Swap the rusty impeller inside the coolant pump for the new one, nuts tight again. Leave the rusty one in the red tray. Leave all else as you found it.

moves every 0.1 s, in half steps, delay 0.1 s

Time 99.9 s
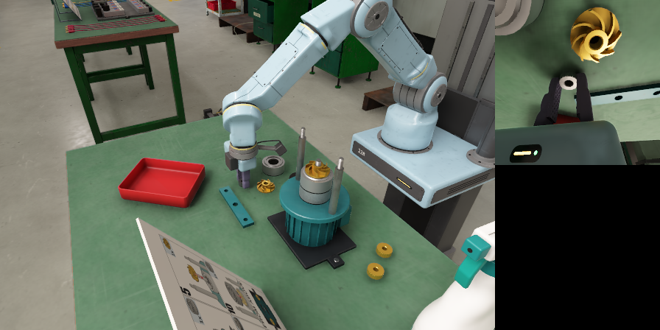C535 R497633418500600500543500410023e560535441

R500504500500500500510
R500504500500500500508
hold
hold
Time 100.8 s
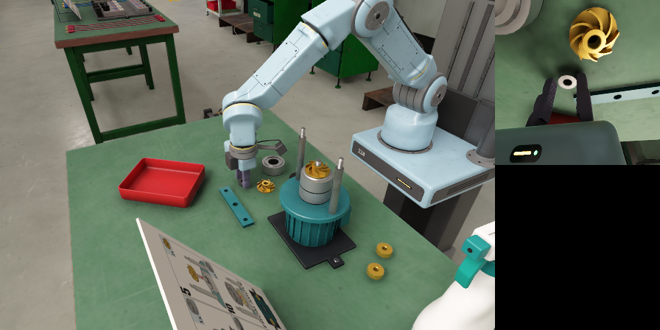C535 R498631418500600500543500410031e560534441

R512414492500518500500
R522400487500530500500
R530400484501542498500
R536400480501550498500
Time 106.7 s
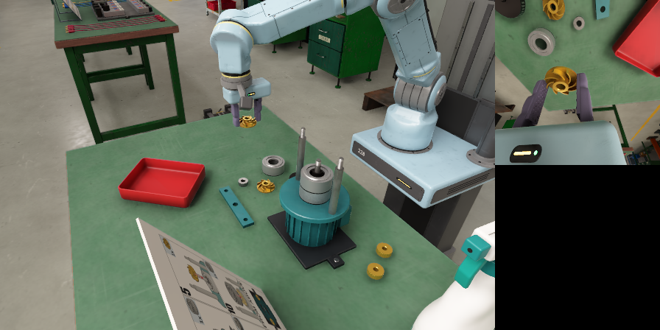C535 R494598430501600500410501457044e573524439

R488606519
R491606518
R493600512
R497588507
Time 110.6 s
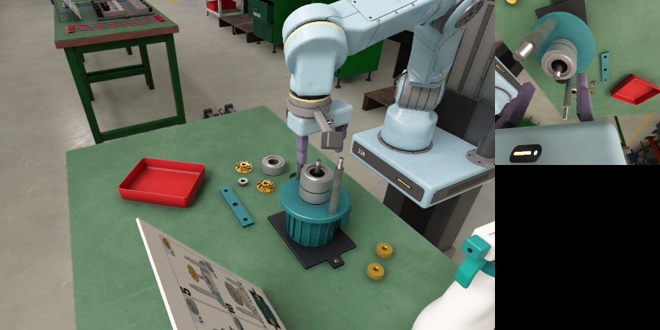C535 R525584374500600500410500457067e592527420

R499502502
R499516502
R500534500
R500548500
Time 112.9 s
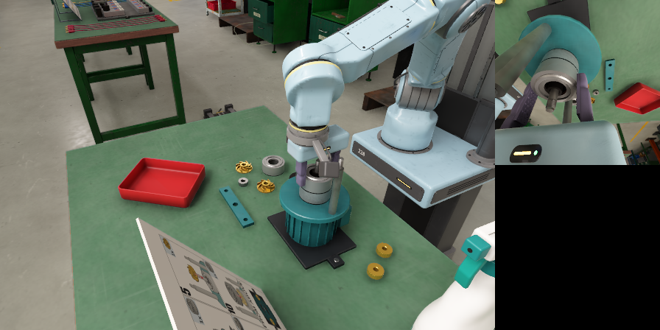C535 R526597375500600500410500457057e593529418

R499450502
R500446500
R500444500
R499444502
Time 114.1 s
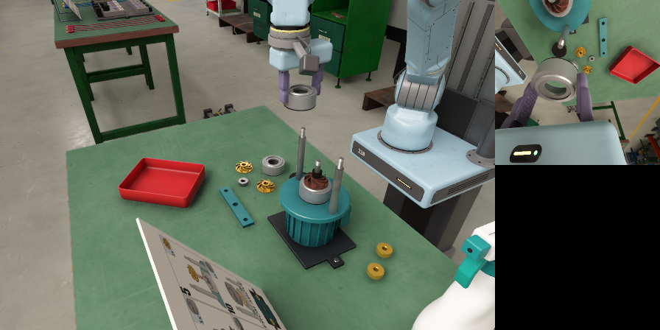C535 R518564397500600500410500457057e590518433

R465504602e493482536
R466508598e490488531
R465520596
R465532596
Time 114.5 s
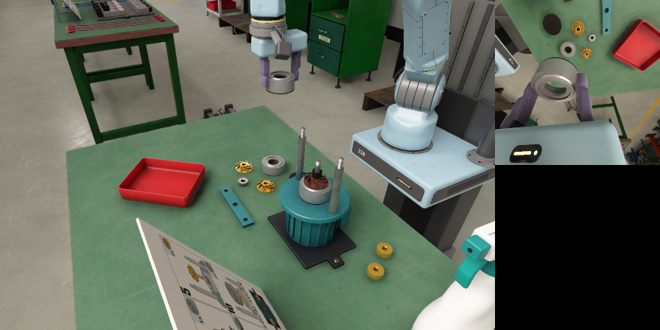C535 R510566419500600500410500457057e589514441

R469548587
R472560577
R477574566
R480586559
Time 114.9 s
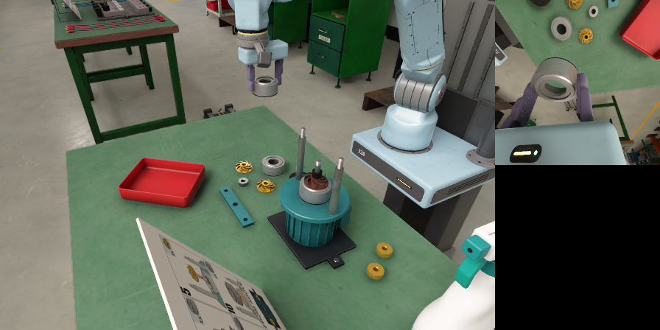C535 R503577437500600500410500457057e584514447

R485592544
R488594536
R490600531
R491602529
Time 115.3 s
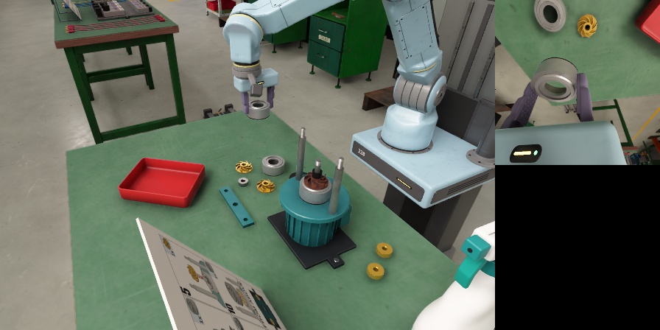C535 R500598447500600500410500457057e577518447

R493602525
R494600521
R497592514
R500578506
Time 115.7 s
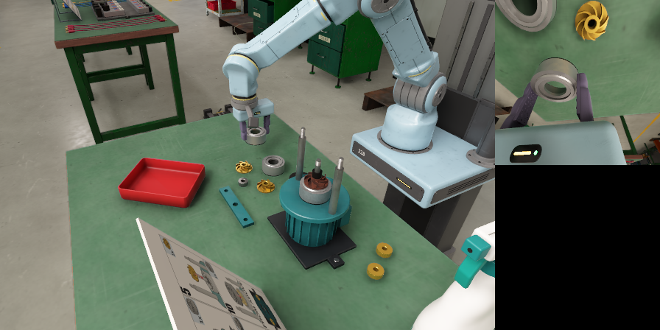C535 R498620452500600500410500457057e568525445

R501554503e477526487
R500530500e489516489
R501512498
hold
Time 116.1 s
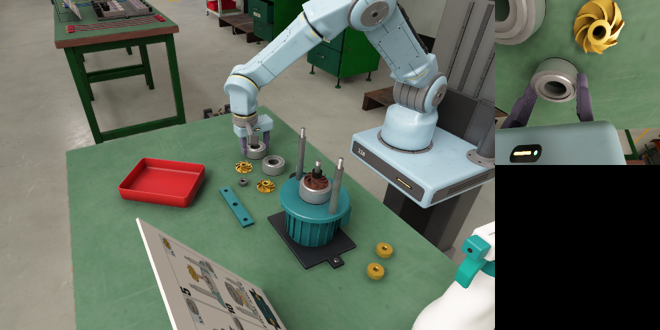C535 R498631452500600500410500457057e562531443

hold
R500504500500500500510
R500504500498500499509
hold
R502498501500500500500
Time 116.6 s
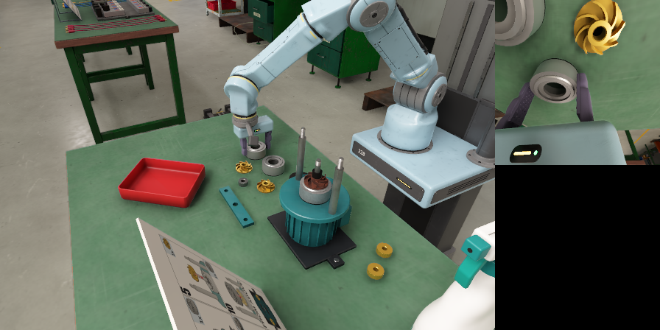C535 R498631452500600500410500457068e562531443

hold
hold
hold
R496486499
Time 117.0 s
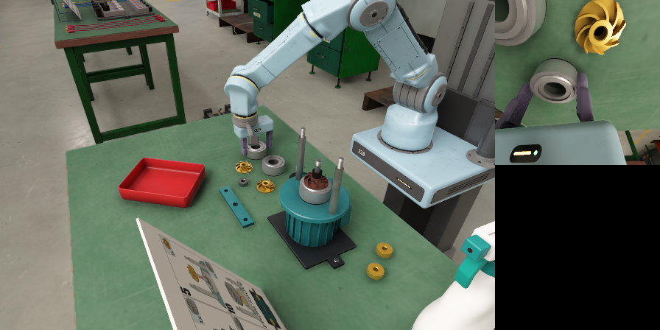C535 R498631452500600500410500457067e562531443

R495468496
R500442489
R508422479500500500460
R516414463500500500460
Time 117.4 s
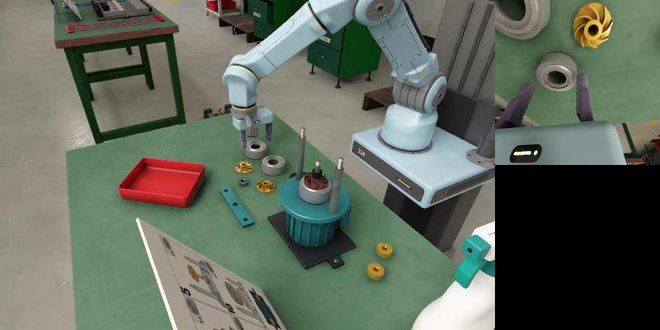C535 R498622451500600500410500457067e565528443

R523420447500500500460
R527428435500500500468
R530432428
R531436426
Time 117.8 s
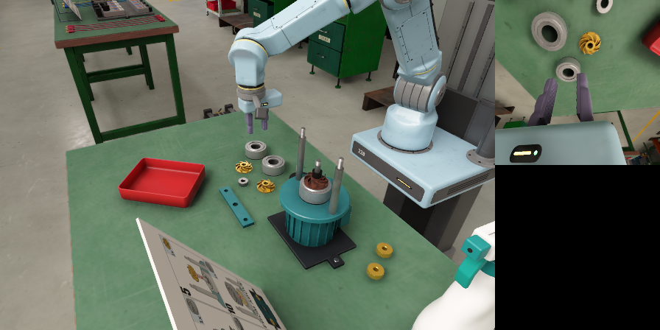C535 R503605439500600500410500457025e576521442

R531436424
R531436424
R531438426
R531438424
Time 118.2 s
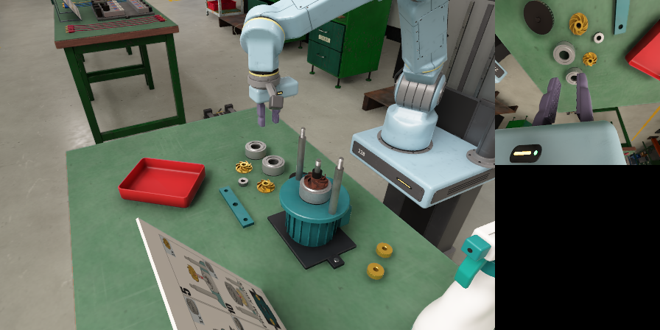C535 R510591422500600500410500457025e586517439

R534442423
R534446419
R534450417
R536456413
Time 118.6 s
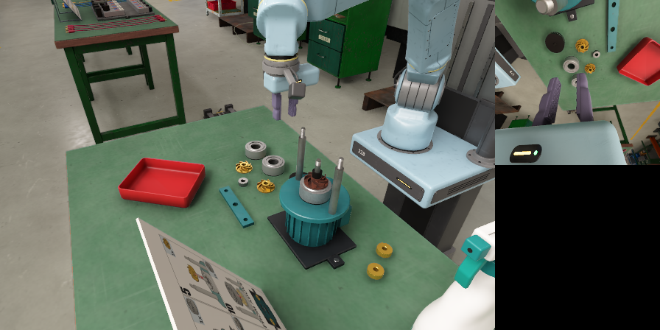C535 R518578405500600500410500457025e592515436

R538466412e516516463
R538480412
R537496416500500500500
R528524432
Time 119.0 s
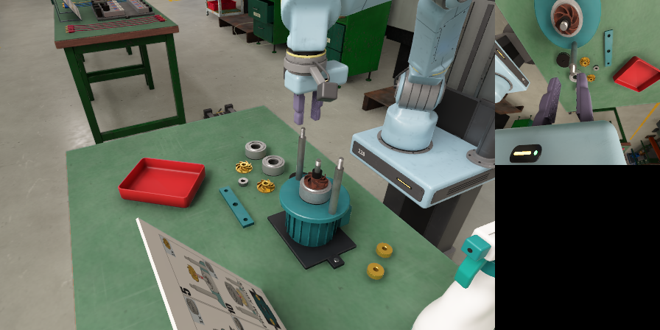C535 R526572386500600500410500457025e596518429

R519550450
R511556472
R506548490
R503526499
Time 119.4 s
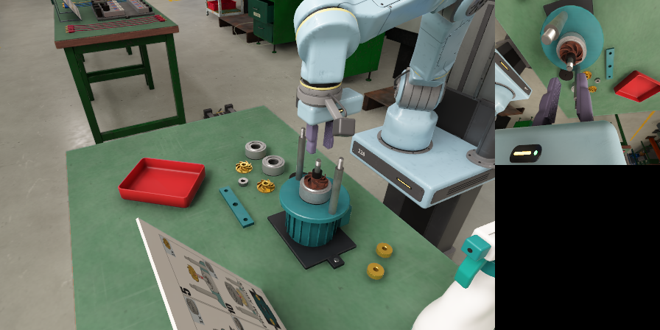C535 R530581377500600500410500457025e597523423

R500510500
hold
hold
R500514500
R500528500
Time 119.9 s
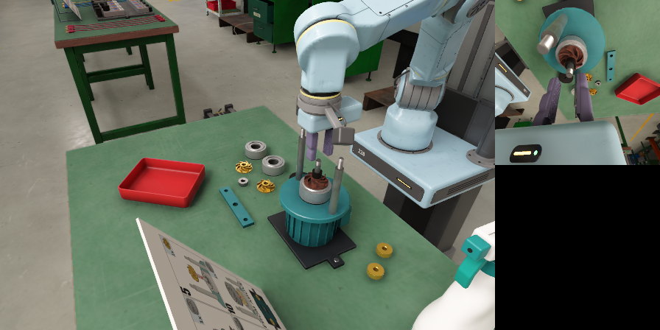C535 R530584377500600500410500457025e597523422

R501540498
R500542500
R504536501
R506522502
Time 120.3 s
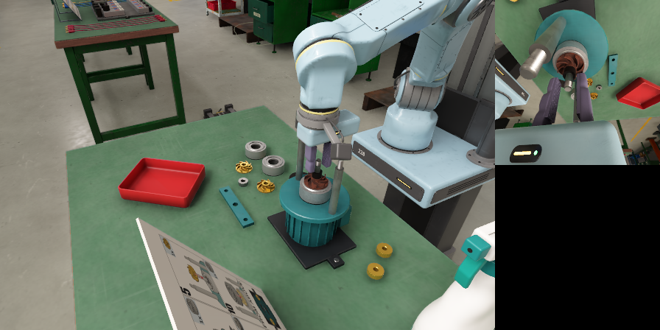C535 R530591377500600500410500457025e597525420

hold
R500502500
R500500500
R500500500500500500475
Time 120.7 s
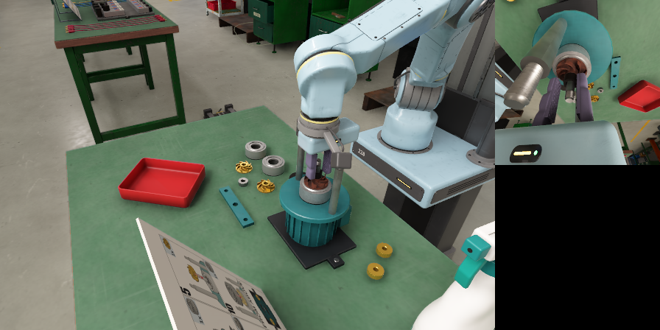C535 R531594377500600500410500457025e597525420

hold
hold
hold
hold
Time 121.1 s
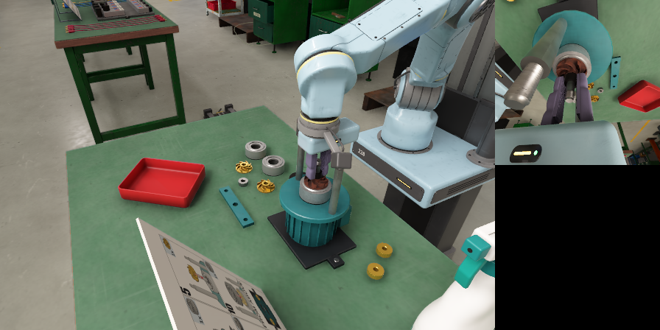C535 R531594377500600500410500457017e597525420

hold
hold
hold
R500482500
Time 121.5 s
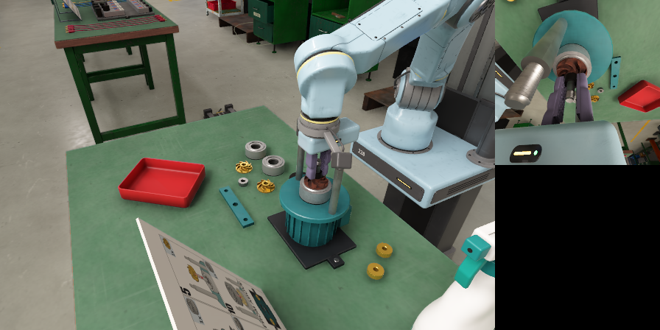C535 R531594377500600500410500457016e597525420

R500462500
R500450500
R501450503
R508456518500492500500
